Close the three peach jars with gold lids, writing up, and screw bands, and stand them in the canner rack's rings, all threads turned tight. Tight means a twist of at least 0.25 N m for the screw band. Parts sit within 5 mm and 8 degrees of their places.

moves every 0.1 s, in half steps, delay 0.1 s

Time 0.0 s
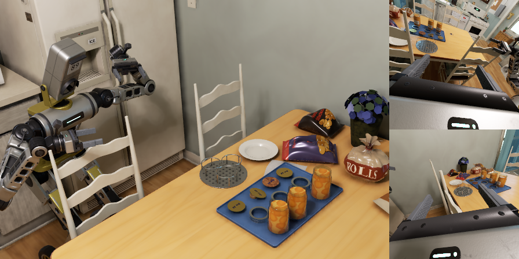C530 R398714618591507540540488409110e299763594 L419705729541529413412485454110e422750806

hold
R487496506 L511502491
R469488517499502502493 L530504478502498501495
R460482519499510515500 L552506462504498501500
R462478513500522532493 L569506449506498502496
R474480502500532544500 L581508440506496502500
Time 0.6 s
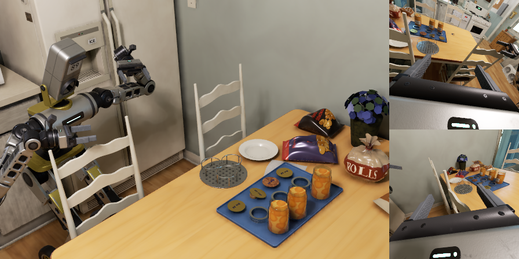C530 R392711621593514535536491407096e294759593 L427706723541531414413486453101e422749806

R484482491500536546495 L586508438506496502497
R492486485500536544500 L586508438506496502500
R497488484500532540500 L585508440506496502496
R498490487500524532500 L585508440506496502500
R499494491499516523500 L584510437506496502497
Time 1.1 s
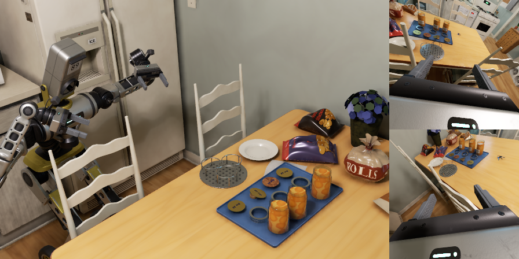C530 R389707618586550507508500400091e301736589 L450709706543538418415487449094e423737806

R499498496500510513500 L579518433508494502500
R501498498501504504497 L575528432511492504500e520418458
L563542430515490505500e524422447
L548560430521488507500
L530572434523486507500
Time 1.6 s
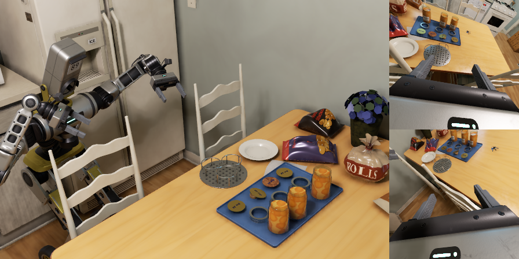C530 R389706617582557501502500400091e306730589 L469717688546549426419490442091e428715797

L514582437525486508500
L504582444525486508500
L497578453525486508500
L495562465519488506500e512472432
L495542475513492506500
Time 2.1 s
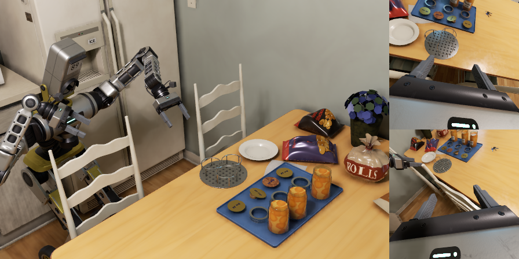C530 R389706617582557501502500400088e306731589 L472738673550567446427498431091e432698776

L498524487507496504500
hold
hold
hold
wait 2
R500496500 L500494500
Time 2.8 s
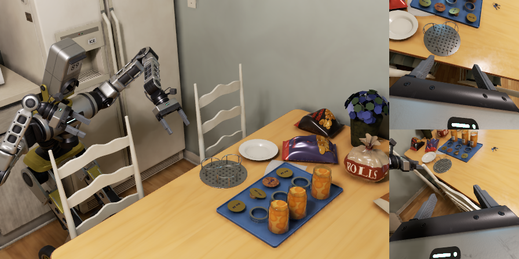C530 R389706617582557502502500400088e306731589 L472742671550571450429500429091e434696769

R500486500e504486501 L500486500e500486500
R500476500e502474501 L498476499e500474500
R500468500e500466500 L498468499e501466498
R500462500e502460501 L500462500e500462500
R500452500e504454501 L500452500e500458500
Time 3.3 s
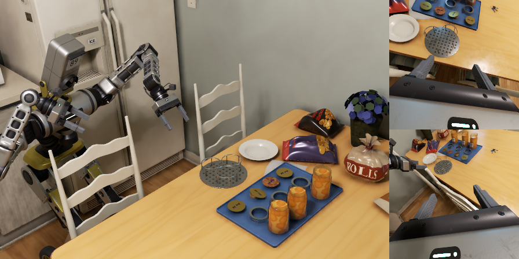C530 R389700617582557502502500400088e307726589 L471736671550571450429500429091e433691769

R500446500e506450502 L500448500e497454501
R500454500e504454501 L500454500e498456499
R500462500e500460500 L500460500e500460500
R500462500e500460500 L500460500e500460500
R500458500e500458500 L500458500e500460500
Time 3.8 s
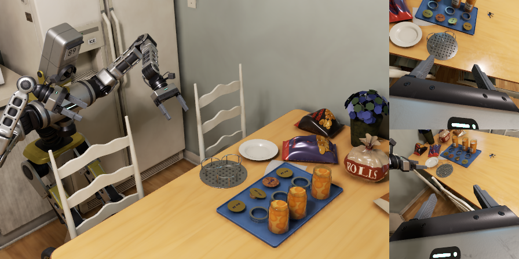C530 R389688617582557502502500400088e307714590 L471724671550571450429500429091e433680769

R500460500e500460500 L500460500e500460500
R500464500e500462500 L500464500e500460500
R500460500e500460500 L500462500e500460500
R500460500e500458500 L500460500e500460500
R500462500e500460500 L500460500e500460500
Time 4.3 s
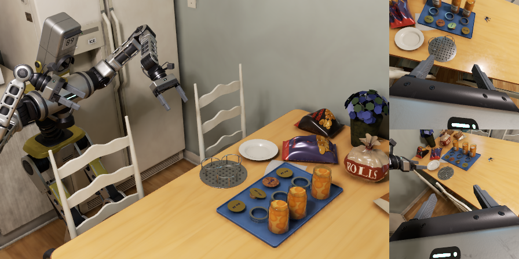C530 R389677617582557502502500400088e307703590 L471713671550571450429500429091e433669769

R500460500e500460500 L500460500e500460500
R498460499e500458500 L500460500e500460500
R500458500e500458500 L500458500e500460500
R500462500e500460500 L500460500e500460500
R500460500e500460500 L500460500e500460500
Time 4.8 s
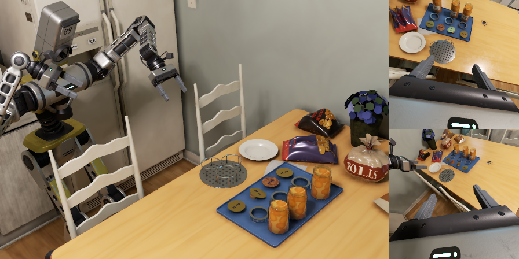C530 R389666617582557502502500400088e307692590 L471702671550571450429500429091e433658770

R500460500e500458500 L500460500e500460500
R500460500e500458500 L500460500e500460500
R500462500e500460500 L500462500e500460500
R500462500e500460500 L500462500e500460500
R500460500e502460501 L500460500e500460500
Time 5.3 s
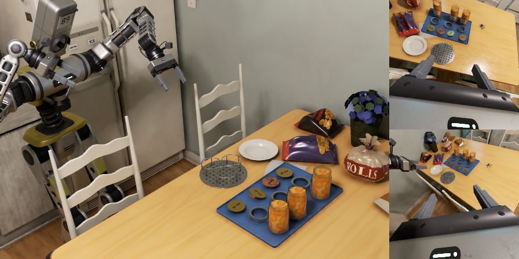C530 R389655617582557502502500400088e307681590 L471691671550571450429500429091e433647770

R500460500e500460500 L500460500e500460500
R500460500e500460500 L500460500e500460500
R500464500e498462499 L500464500e503462499
R500472500e494466498 L500472500e504464499
R500482500e494476498 L500482500e503474499
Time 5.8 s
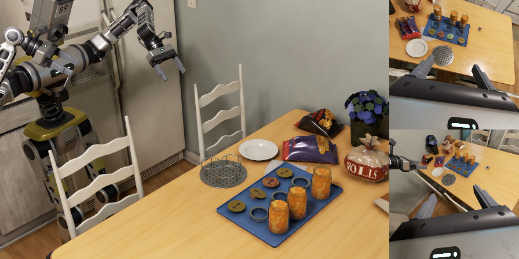C530 R389645617582557502502500400088e307670589 L471681671550571450429500429091e433636770

hold
R500498500
hold
hold
hold
hold
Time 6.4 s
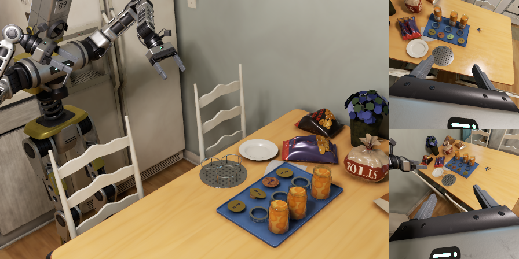C530 R389643617582557502502500400088e306667589 L471679671550571450429500429091e434633769

B500500504
B500500513
B500500526
R502498501 L501500503 B500500538
B500500549
R501500503 L501500503 B500500558
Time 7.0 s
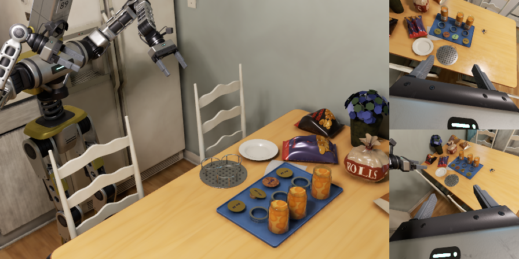C530 R395643621582557507509500400088e315667588 L474679681553571454435500424091e429633777

R501500503 L501498503 B500500566
B500500571
B500500575
B500500577
B500500577
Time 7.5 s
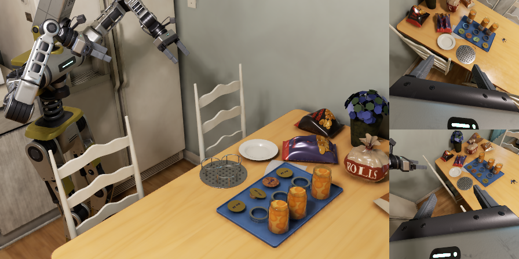C530 R417643641577557528533500406088e348667589 L478679718563571468455500411091e411633800

B500500574
B500500569
B500500562
B500500554
B500500544
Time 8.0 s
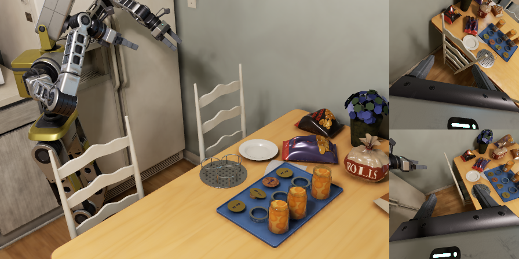C530 R433643667567557547557500418088e381667598 L472679758569571486481500402091e385633819

B500500533
R499500497 L501500498 B500500522
hold
R499500496 L501500496 B505500502
B514500499
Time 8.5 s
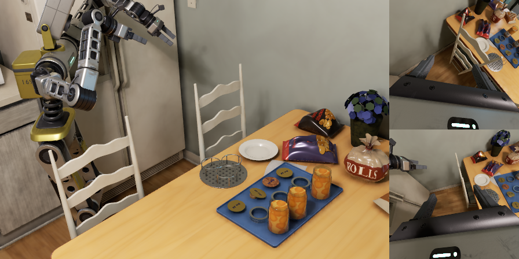C530 R438643679562557554566500425088e393667604 L466679773571571494492500400091e373633824

B526500499
B536500499
R506502502 B545500500
B553500500
B560500499
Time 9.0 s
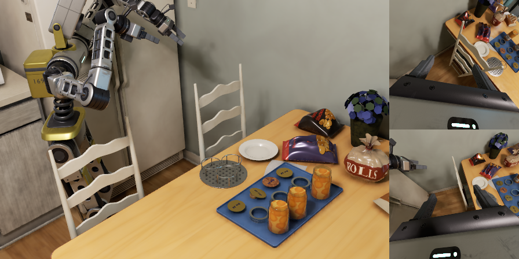C530 R453643678562557554566500425088e408667604 L481679773571571494492500400091e389633824

B564500499
B566500499
B567500499
B566500499
B563500499
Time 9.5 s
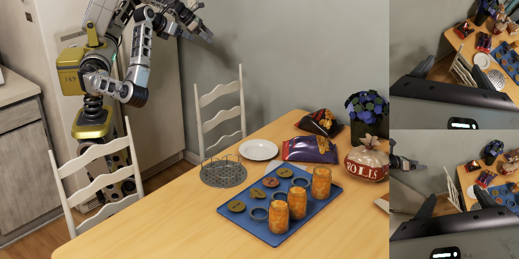C530 R487643679562557554566500424088e442667605 L516679773571571494491500400091e424633824

B558500499
B551500499
B543500499
B534500500
B524500500
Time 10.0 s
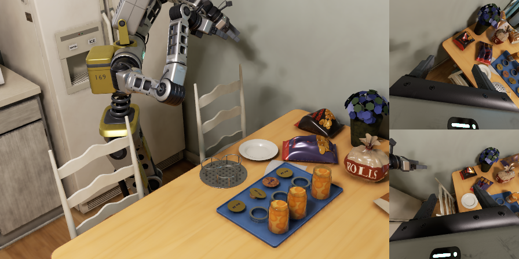C530 R518643679562557554565500424088e472667605 L547679773570571493491500400091e454633825

B513500500
B504500499
B500500495
B499500488
B500500481
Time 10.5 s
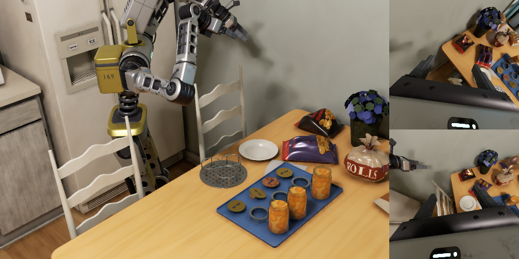C530 R524643678562557553565500424088e478667605 L553679773570571493490500400091e462633825

B501500474
L501500498 B501500468
B500500462
R499500497 B500500456
B500500450
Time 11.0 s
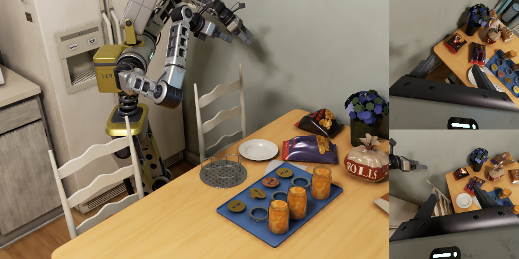C530 R519643667568557547557500418088e466667599 L559679758569571486480500402091e473633819

L501500498 B500500444
B500500440
B500500435
B500500431
B500500427
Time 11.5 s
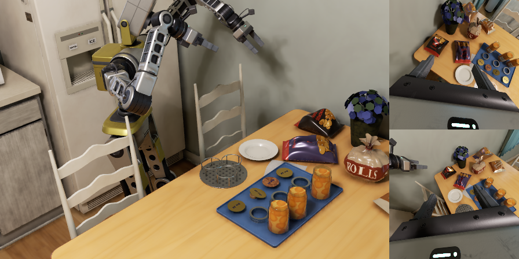C530 R506643646576557531538500407088e439667591 L564679726565571471460500408091e494633804

B500500424
R498500499 B500500421
L498500499 B500500419
B500500417
R500500500 B500500416
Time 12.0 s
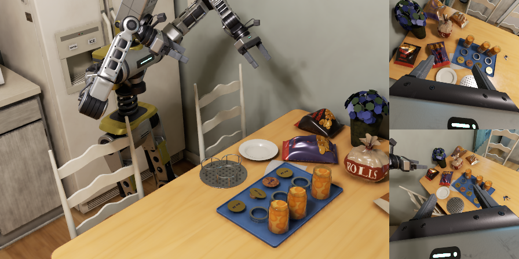C530 R482643623582557508509500400088e402667590 L561679683554571454435500424091e516632778

B500500416
B500500416
B500500415
B500500416
B500500418
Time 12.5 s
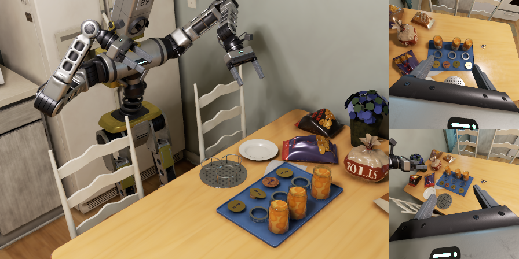C530 R449643607580557482478500403088e363667601 L543679639536571439414500448091e530632744

B500500420
B500500423
B500500426
B500500429
B500500433
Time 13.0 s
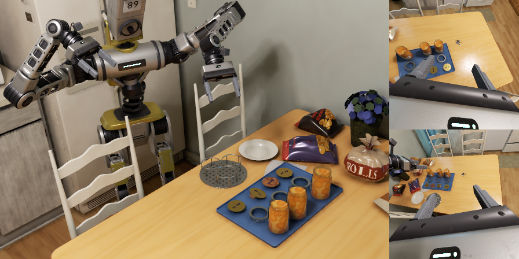C530 R416643602571557459450500414088e331667621 L514679605517571431403500476091e533632709

B500500437
B500500442
B500500448
R503500499 L502500501 B500500453
B500500459
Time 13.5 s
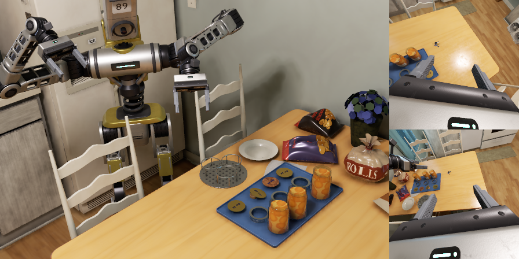C530 R389643606560557444431500427088e311667644 L486679586501571429400500499091e528632682

B500500465
B500500471
B500500478
L502500501 B500500485
R502500501 L504500501 B500500491
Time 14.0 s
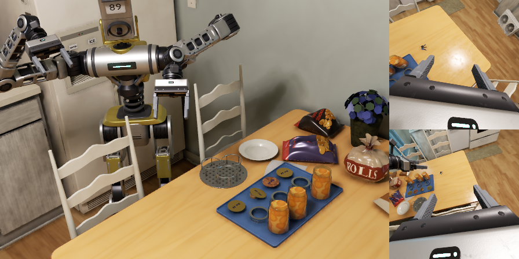C530 R376643610552557437423500437088e303667657 L469679578492571430401500511091e523633669

hold
hold
hold
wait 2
L502500501
L506502500
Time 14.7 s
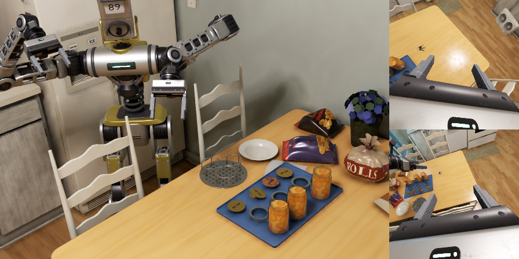C530 R374643610551557436422500438088e302667659 L468679577491571430401500513091e523633667

L513502500e504500508
L521504501502502501500e506498513
L529504501e511498518
L535504501499502502500e515500524
L544508502501502504500e518502527
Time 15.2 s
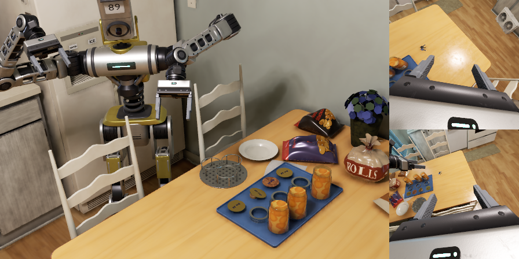C530 R374643610551557436422500438088e302667659 L473680578490571430401499514091e525633670

L549508504501502504500e519504532
L553508505498502506500e520506534
L555510505498502508500e524510537
L559512505495502509500e525512540
L563514506494502511500e524516542
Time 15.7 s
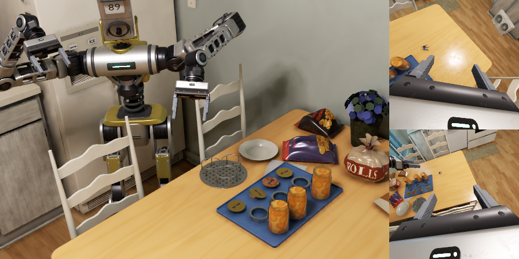C530 R374643610551557436422500438088e302667659 L487682579484569430402494516091e530634679

L565514509492502512500e526520542
L565516509489500513500e526524542
L565520509487498515500e524528542
L563524508485498514500e523534539
L559526507483496513500e524538537
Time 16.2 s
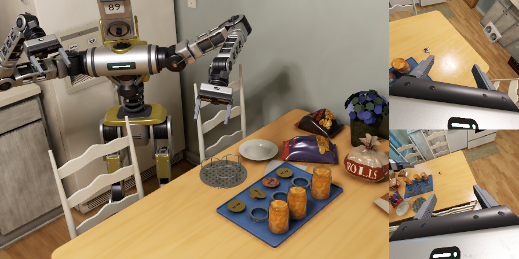C530 R374643610551557436422500438088e302667659 L504687581475559423403483518091e537641690

L557530506482494515500e521540532
L555536505481492513500e520544530
L551542504482490511500e518548523
L543548504482488509500e515548518
L539554502483488507500e512548514
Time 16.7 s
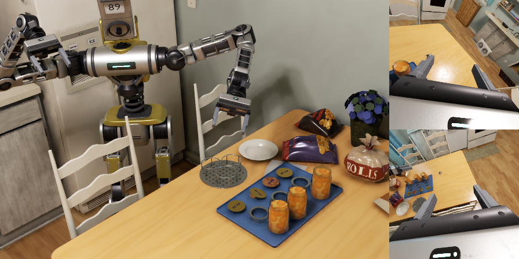C530 R374643610551557436422500438088e302667659 L519696582475542413405474515091e543653699

L533558502485488506500
L529562501491486503500
L519564500494486500500e506542496
L512568502494486498500e504542489
L506568502497486497500e502540486
